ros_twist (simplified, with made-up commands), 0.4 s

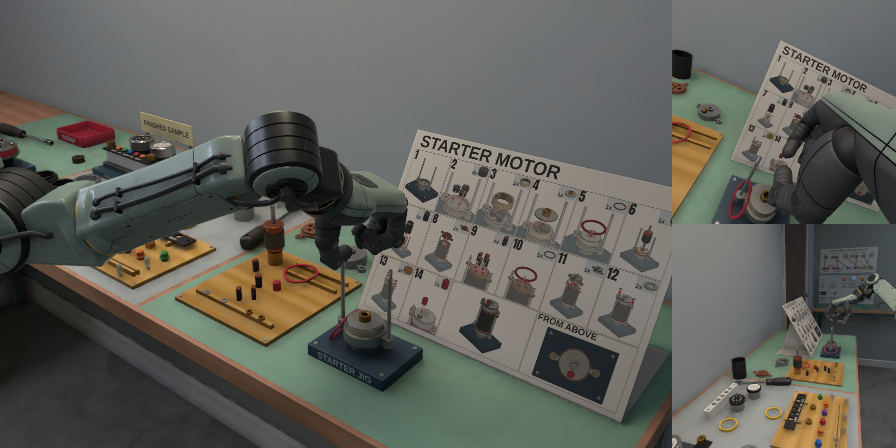R 696 106 162, -4 28 -96, 66 73 19, 3, tips 22 40 128, 24 73 130, 8 53 89, -13 48 80. Base. Camera 764 -689 580, -10 90 -42, 99 11 -1

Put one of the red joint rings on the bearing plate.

twist: {linear: {x: -0.016, y: -0.004, z: -0.008}, angular: {x: 0.10, y: 0.14, z: -0.65}}
gripper: {position: 0.003}
thumb: {thumb_x: 0.000, thumb_y: 0.000, thumb_z: 0.000}
index: {index_x: 0.000, index_y: 0.000, index_z: 0.000}
middle: {middle_x: 0.000, middle_y: 0.000, middle_z: 0.000}
ring: {ring_x: 0.000, ring_y: 0.000, ring_z: 0.000}
cmd_vel: {linear: {x: 0.000, y: 0.000}, angular: {z: 0.000}}
